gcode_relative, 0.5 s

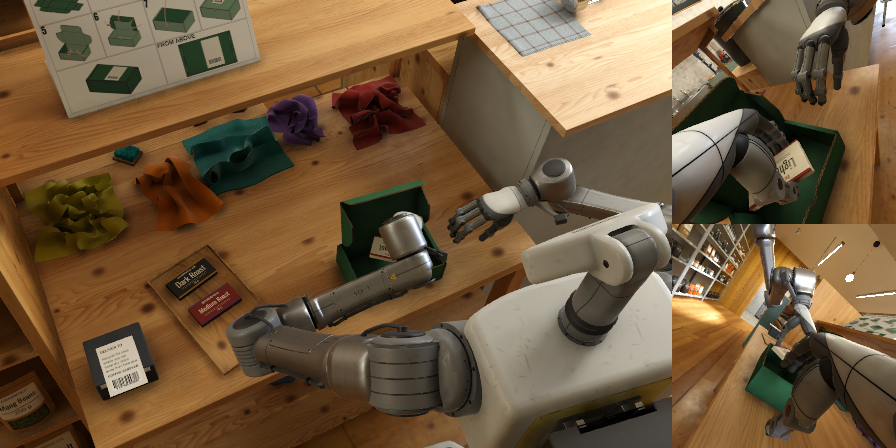R 517 -142 96, -2 50 -87, -4 87 50, 79, tips 11 3 134, 25 98 135, 7 99 136, -12 99 131. L 514 22 106, 0 0 -100, -86 51 0, 51, tips 13 -18 134, 24 -85 135, 6 -85 135, -11 -85 132. Base. Camera -277 500 1433, 55 -21 -81, -29 -95 5

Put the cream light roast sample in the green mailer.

T1 G91 G1 X0.0 Y0.0 Z0.0 A0.0 B0.0 C0.0 S79.5
T2 G91 G1 X12.1 Y-0.2 Z-18.2 A0.0 B0.0 C0.0 S36.2
T2 M100 (thumb) -1.1 0.2 -0.6
